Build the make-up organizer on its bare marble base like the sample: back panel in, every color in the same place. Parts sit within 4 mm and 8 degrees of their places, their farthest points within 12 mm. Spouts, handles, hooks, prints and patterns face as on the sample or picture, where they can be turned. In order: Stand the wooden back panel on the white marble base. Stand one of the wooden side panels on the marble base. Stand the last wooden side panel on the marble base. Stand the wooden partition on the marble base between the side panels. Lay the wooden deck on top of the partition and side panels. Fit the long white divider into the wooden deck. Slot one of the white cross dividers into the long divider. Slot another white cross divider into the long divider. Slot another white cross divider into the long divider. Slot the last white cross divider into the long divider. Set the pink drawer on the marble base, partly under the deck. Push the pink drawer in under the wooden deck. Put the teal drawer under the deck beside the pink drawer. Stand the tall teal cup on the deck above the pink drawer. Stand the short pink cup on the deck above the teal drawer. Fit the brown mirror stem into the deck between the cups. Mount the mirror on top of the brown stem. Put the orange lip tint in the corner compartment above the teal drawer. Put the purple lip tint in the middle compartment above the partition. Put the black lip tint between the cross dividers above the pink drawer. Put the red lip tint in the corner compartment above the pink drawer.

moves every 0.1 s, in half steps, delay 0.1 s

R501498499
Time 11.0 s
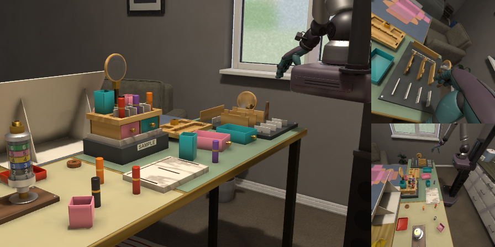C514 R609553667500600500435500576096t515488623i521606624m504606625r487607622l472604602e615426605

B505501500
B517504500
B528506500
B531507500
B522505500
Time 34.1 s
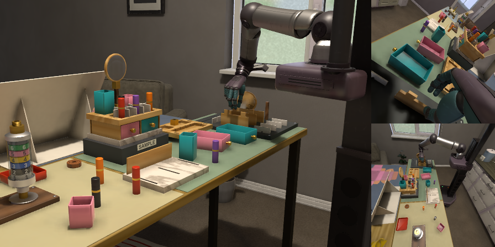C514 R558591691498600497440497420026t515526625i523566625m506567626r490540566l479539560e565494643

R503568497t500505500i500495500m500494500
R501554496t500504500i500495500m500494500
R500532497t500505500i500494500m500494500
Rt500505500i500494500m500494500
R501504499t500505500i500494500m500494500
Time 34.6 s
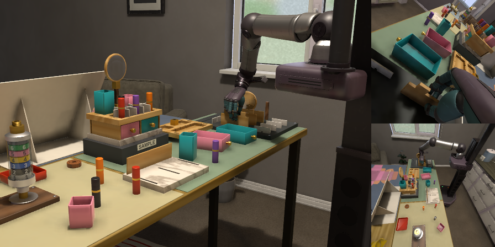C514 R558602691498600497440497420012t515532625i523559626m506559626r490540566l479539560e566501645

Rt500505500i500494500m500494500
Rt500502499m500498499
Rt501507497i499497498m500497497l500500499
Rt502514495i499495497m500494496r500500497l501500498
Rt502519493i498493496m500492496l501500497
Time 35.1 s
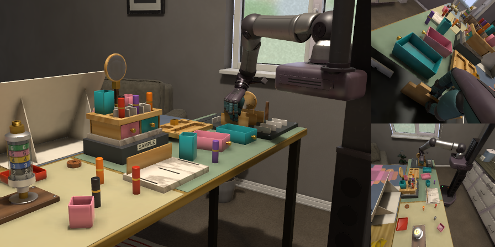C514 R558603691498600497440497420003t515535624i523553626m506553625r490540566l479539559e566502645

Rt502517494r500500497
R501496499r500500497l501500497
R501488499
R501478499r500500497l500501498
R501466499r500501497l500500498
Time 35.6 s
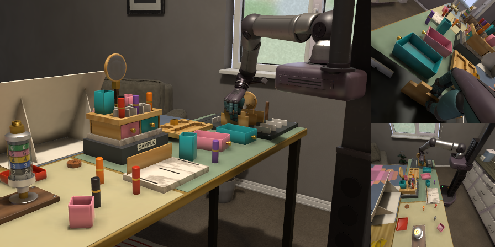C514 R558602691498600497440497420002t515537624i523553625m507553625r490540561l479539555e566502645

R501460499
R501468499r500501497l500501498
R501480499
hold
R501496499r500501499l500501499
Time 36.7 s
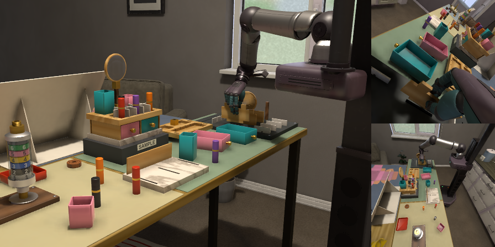C514 R558592689498600498439497420002t515537624i523553625m507553625r490543556l478542551e563491641

R491436386
R491448369
R490460360499500501500
R490468355
R487474355
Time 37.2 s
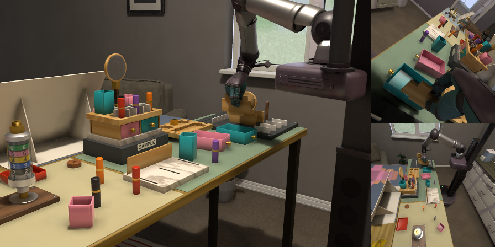C514 R556581665498600498439497421002t515537624i523553625m507553625r490543556l478542551e552472625

R484478355e465438408
R479478355
R475478357
R465478358
R458478360499500501500
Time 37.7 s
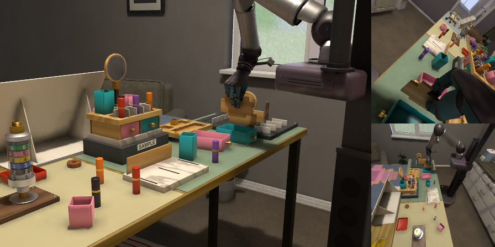C514 R552576636497600498439497421002t515537624i523553625m507553625r490543556l478542551e547459605

R448478365
R442478368
R436480372e506454396
R429480377e510458398
R420480380500500503500e515462402
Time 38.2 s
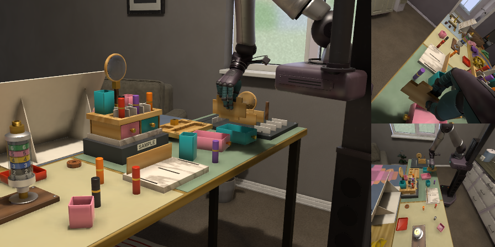C514 R540572608497600498439496421002t515537624i523553625m507553625r490543556l478542551e547448584

R415480386e519466409
R411484387
R408492390
R407510392
R410530397
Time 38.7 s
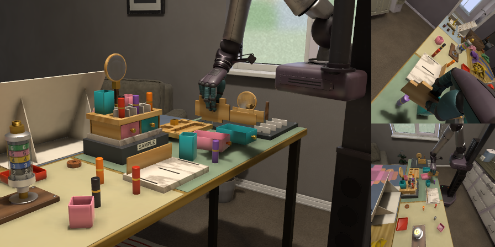C514 R523569587496600498440496420002t515537624i523553625m507553625r490543556l478542551e550443570

R420560407e463550452
R433586422e446572461
R452606442e437590474
R469612463500500503500i499493497m499491495
R485602481
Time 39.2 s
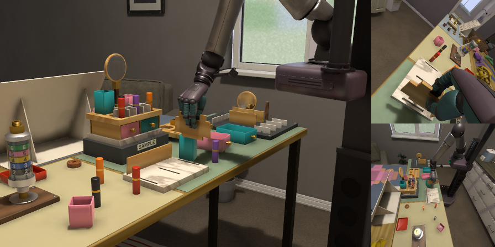C514 R507582569496600498440496420002t515537624i523553625m507553625r490543556l478542551e543453561

R495582493
R501550499
R504524498
hold
hold
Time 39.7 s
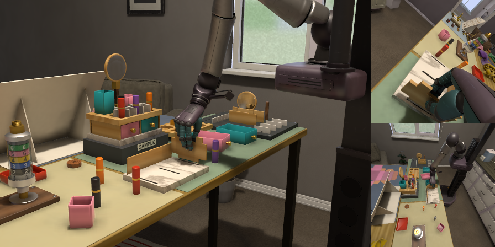C514 R505598567495600498440495420002t515537624i524553625m507553625r490543556l478542551e535466561

hold
hold
hold
hold
R503498503
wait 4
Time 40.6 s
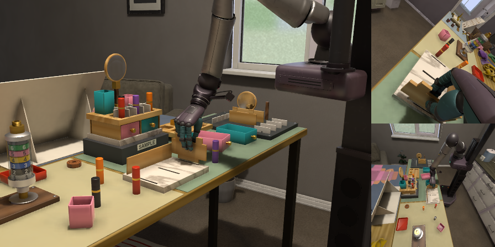C514 R505598567495600498440495420002t515537624i524553625m507553625r490543556l478542551e535467562

R501502499501500499500t503516494i499494498
R501504499
R501506499503500500500
R503506500
R503506500
R503506500
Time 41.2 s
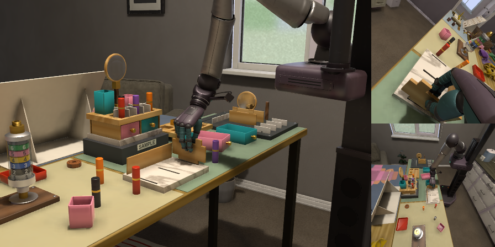C514 R504599567496600499440497420002t517537624i525554625m507553625r490543556l478542551e534467561

R503508500
R503510500
R503512500
R503498500
hold
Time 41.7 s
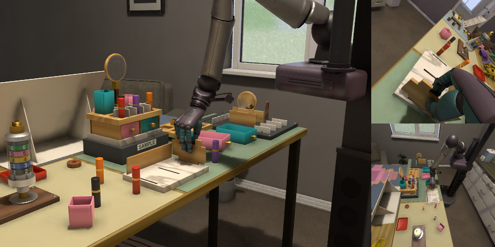C514 R504600567495600499440496420001t517537624i525554625m507553625r490543556l478542551e534468561

hold
hold
hold
hold
R503494500
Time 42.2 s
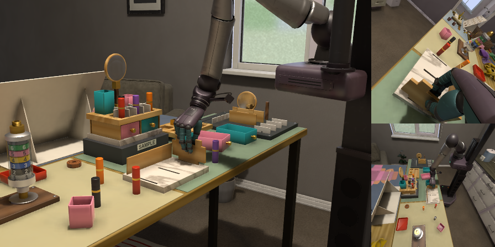C514 R504599567496600499440497420001t517537624i525554625m507553625r490543556l478542551e534468561

R503488500
hold
Rt500515495m498492496
hold
hold
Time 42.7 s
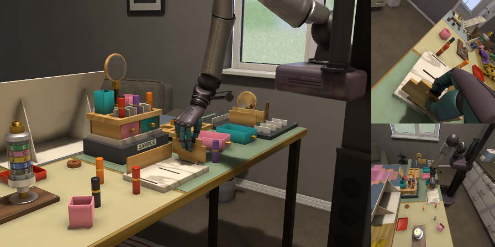C514 R505598567496600499440497420002t516537624i525554625m507553625r490543556l478542551e535467561

hold
R503496500496494499500
R504496501493488499500
R503496503493488499500
Ri498493497m499493497
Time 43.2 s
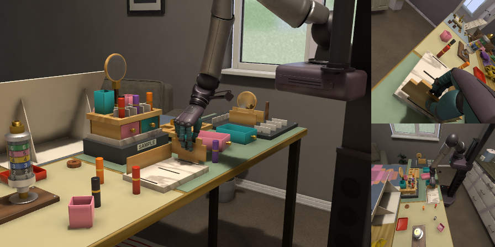C514 R505598567496600497442495418002t516537624i525554625m506553625r490543556l478542551e535467562

R503500500
R503502500
R503504500
R503504500
R503506500
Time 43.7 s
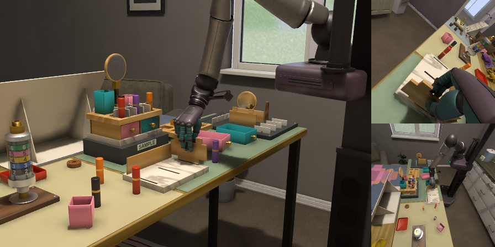C514 R505598567497600495444494417002t515537624i525554625m505553625r490543556l478542551e534468563

R503506500
R501508499
R501510499
R503512500
R503498500
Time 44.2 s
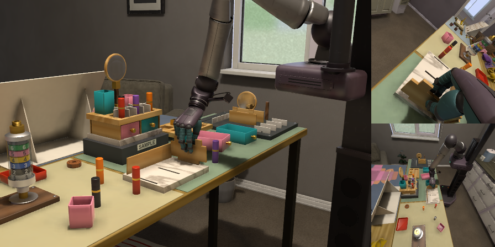C514 R504600567496600495444494417001t515538624i525554625m505553625r490543556l478542551e533469564

hold
hold
Ri497492497
hold
hold
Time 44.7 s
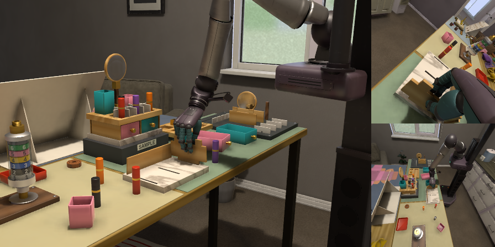C514 R505599567497600495444494417002t515537624i524554625m505553625r490543556l478542551e534469564

R503488500
R503480500
R503480500
hold
hold
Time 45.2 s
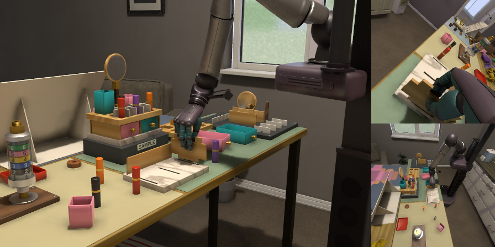C514 R505597567496600495444494417002t515537624i523554625m505554626r490543556l478542551e534467563

hold
R509498502495500512500
R513500504491500524500
R519502506487502534500
R519502506487502537500
R514500505491502527500
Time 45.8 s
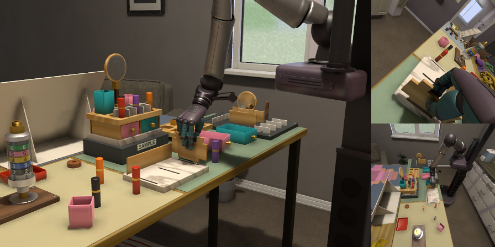C514 R506597567484598490446483418002t515537624i523554625m505553626r490543556l478542551e533469569

hold
hold
hold
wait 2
R503502500
R503506500
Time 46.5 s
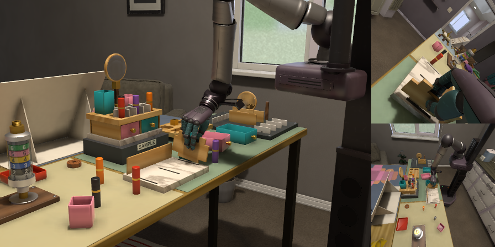C514 R507597568475596488447476419002t515537624i523554625m505553626r490543556l478542551e532471572

R503508500
R503506500
R503504500
R504504501t500515495i499491497
R503502500504500498500
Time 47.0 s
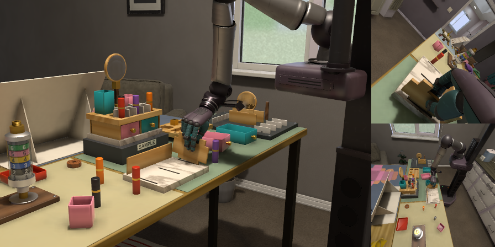C514 R507599568475596488447476419002t515537624i523554625m505553626r490543556l478542551e532472572

R503502497507500495500
R500502494508500494500
R498504493510500493500
R498504493508502491500
R497506494510502490500
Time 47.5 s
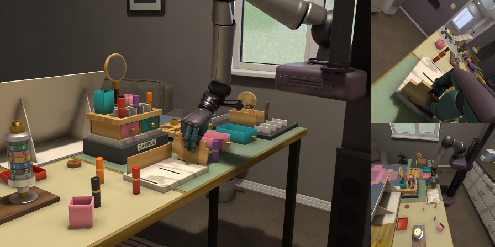C514 R507599567479597492446481418001t515537624i524554625m505553625r490543556l478542551e533470569

R503498503499500501500
hold
hold
hold
hold
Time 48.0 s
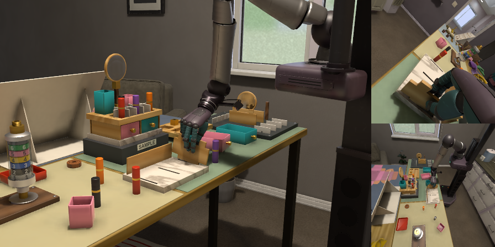C514 R507599567479597492446482418001t515537624i524554625m505553625r490543556l478542551e533470569

hold
R503494500
R503492500
R503490500
hold
hold
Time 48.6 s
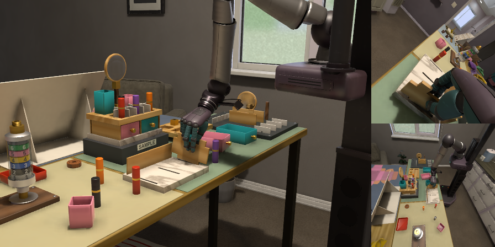C514 R506598567479597492446481418002t515537624i524553625m505553626r490543556l478542551e533469569

hold
R497498497502504491500
R493496496504508484500
R488494495505510477500
R487494496505512474500
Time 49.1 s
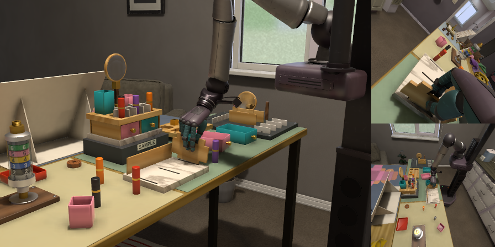C514 R506598567485599494442487420002t515537624i524553625m505554626r490543556l478542551e534468568

hold
R497498500502506489500
hold
R501498499501500499500
hold
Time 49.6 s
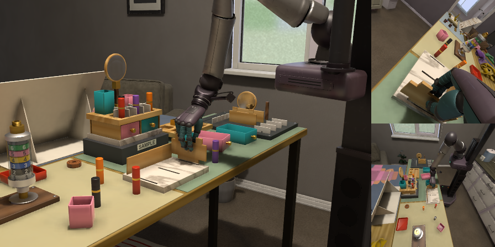C514 R505598567494600496438493422002t515537624i524553625m505554626r490543556l478542551e535466566

hold
R503498500t502516494i497492496
R504500501
R504502501
R504504501
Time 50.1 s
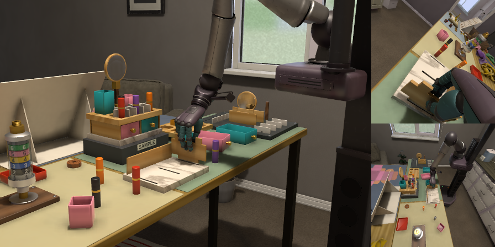C514 R505598567494600496438494422001t515537624i523554625m505554626r490543556l478542551e535466566

R503506500
R503506500
R503506500
R503508500
R503510500
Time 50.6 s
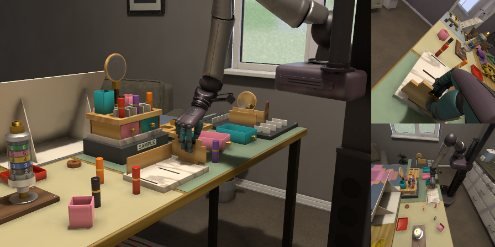C514 R505599567494600496438493422001t515537624i523554625m505554626r490543556l478542551e534467566

R503514500
R503498500
hold
hold
hold
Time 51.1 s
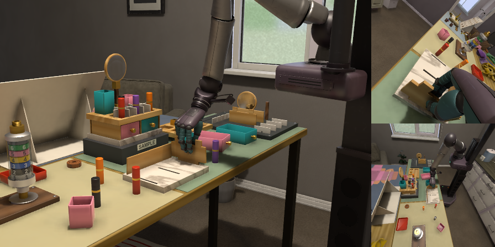C514 R505600567494600496438494422001t515537624i523554625m505554626r490543556l478542551e534468566

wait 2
Rt502517494i498490497m500490495
R506498500502500504500t503527488i497486494m500486492l501500501
R506498500503498506500t504528487i497485493
R506502500503498506500t504529487i497484493m498485492
R504504498m496485492
R504508498
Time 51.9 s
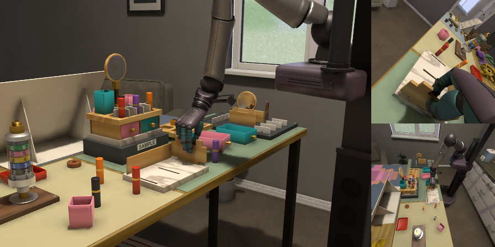C514 R505600567492600498439493421000t515537624i524553625m508553625r490543556l478542551e534468566

R504512498
R503516500
R504518501
R503516503
R503518503
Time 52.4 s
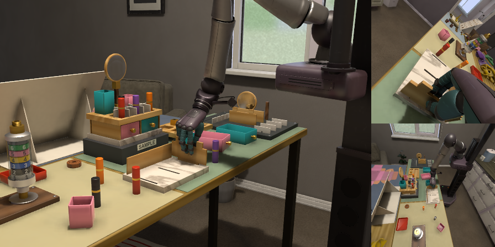C514 R505601566491600498439493421000t515537624i524552625m505552625r490543556l478542551e533469566

hold
hold
R503514503
hold
R503512503
R503512503500500500500
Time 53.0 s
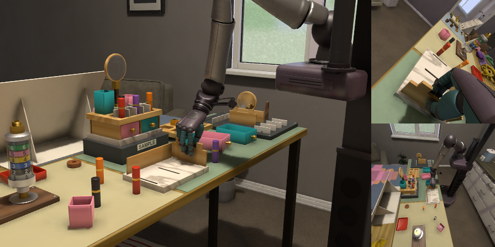C514 R505602566491600498439493421000t514537624i524552625m505552625r490543556l478542551e533470566

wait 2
R503510503
R502510504497500494500
R500510506495500493500
R502514504
R502518504
R503522503
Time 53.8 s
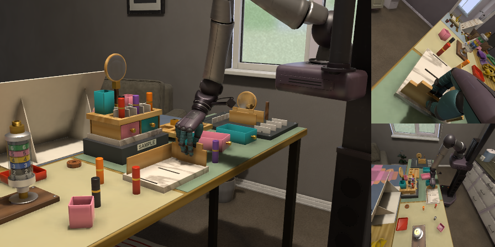C514 R505602567493600496439492421000t515537624i524552625m505552625r490543556l478542551e533470567

R503522503
R503524503t504530486i496486494
R503526503
hold
hold
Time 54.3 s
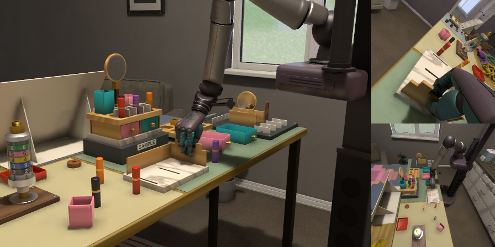C514 R505603567493600495439492421000t514537624i523552625m505552625r490543556l478542551e532471567

hold
R503512503t502517494i499492497m500492496
R503496503t500502500i500499500m500499500
R503476503t500498500i500502500m500502500
R503452503t500496500i500504500m500504500
R505418507500502500500t500492499i500511500m500510499r500499502l500499501e534430490
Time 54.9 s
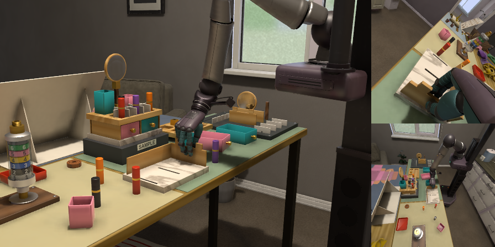C514 R505600567494600496439493421006t514534624i523555626m504555625r490543556l478542551e534468567

R509394514500504500500t501486500i500516500m501516500r500499504l500498503e548410490
R520392535500514500500t501490500i500513500m501512500r500499503l501497504e554408501
R529402560500526500500t501495500m501507500r500499506l501499505e554416515
R537424575500538500500m501502500l500500503e546432524
R537446578500544500500r500499505l500500503e536450523
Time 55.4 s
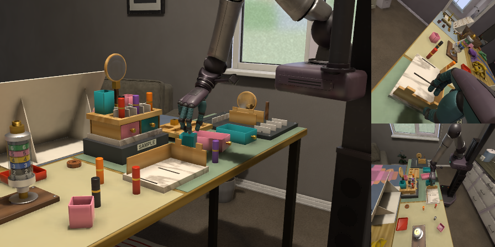C514 R508582573493600496432493427032t515523624i523570626m505570625r490541562l479539556e542453567

R535466574500546500500r500500502
R534476569499548499500i500499500r500500502l500500502
R534482569500550497500
R534486569501550499500
R534490569501548499500
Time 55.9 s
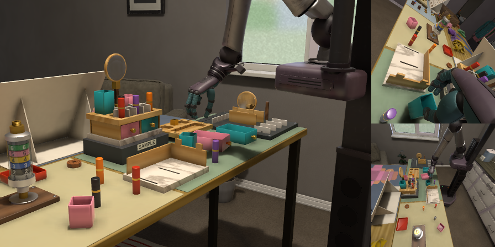C514 R514575588493600498412493454032t515523624i523570626m506570625r490541566l478539559e548445572

R535492571500548500500
R534494572500550500500e503498514
R535496571500550500500
R534496569500550500500
R535498571500548500500
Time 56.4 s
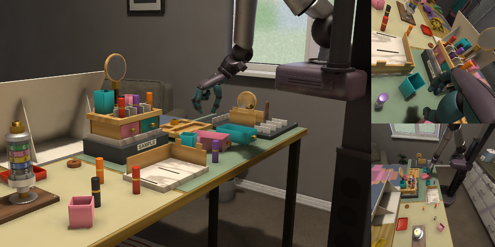C514 R521574605493600501401494490032t515523624i523570626m506570625r490541566l478539559e550444577

R533496571500548500500
R534498572501548499500
R535498571501550499500e498502509
R534498569500550500500e496504507
R534498569500550500500e498504509
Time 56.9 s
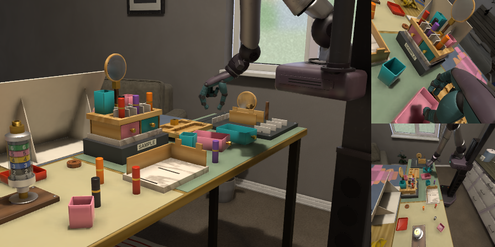C514 R527574618495600503403494521032t515523624i523570626m506570625r490541566l478539559e550444580

R533496571500548500500e499504510
R534496572500548500500
R534496572500548500500
R535498571500550500500
R535498571501550499500
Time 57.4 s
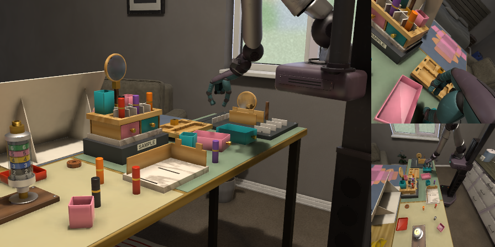C514 R534573633496600504416494553032t515523624i523570626m506570625r490541566l478539559e550444582

R534498569501550499500
R533498571500548500500
R533498571500548500500
R533496571500548500500e493510510
R534496569500550500500e490512507
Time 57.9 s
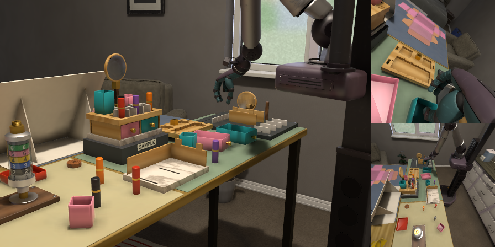C514 R541573649498600505442495581032t515523624i523570626m506570625r490541566l478539559e550446586

R535496571500550500500e490514510
R535498571500550500500
R534498572500548500500
R533496571500548500500
R534496572500548500500
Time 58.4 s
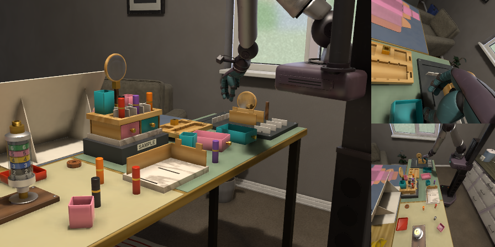C514 R546573662499600505470495595032t515523624i523570626m506570625r490541566l478539559e548448589

R533496571500550500500
R534498569500550500500
R533498571500550500500
R534500572500548500500
R534500572500548500500
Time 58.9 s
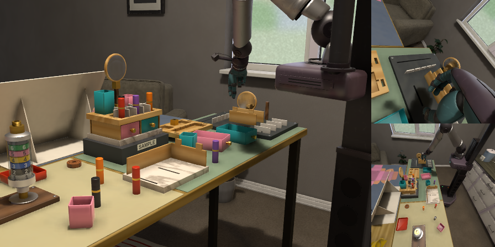C514 R553573677501600504505496600032t515523624i523570626m506570625r490541566l478539559e546452593

R535502571500548500500
R534504569500550500500
R534506572500550500500
R536512576500548500500
R539520585500548500500
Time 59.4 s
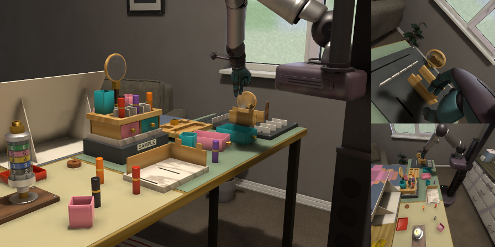C514 R559574691502600503539496592032t515523624i523570626m506570625r490541566l478539559e543460600

R542536588500540500500
R540552583501530501500
R531560561501518501500
R518560536
R509542514
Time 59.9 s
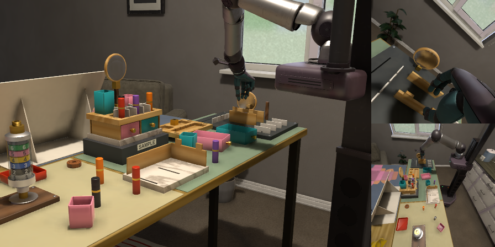C514 R566582707503600503559496580032t515523624i523570626m506570625r490541566l478539559e543474613

hold
hold
hold
hold
R501522499t500504501i500494500m500495500
R500546500
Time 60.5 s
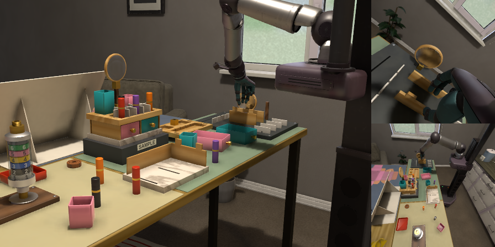C514 R567587708502600503560496580032t515523624i523570626m506570625r490541566l478539559e542479616

R500568500t500504500i500494500m500495500
R500576500t500506500i500494500m500495500
R501568499t500506500i500494500m500495500
R501554499i500494500m500495500
R501532499t500505500i500494500m500495500
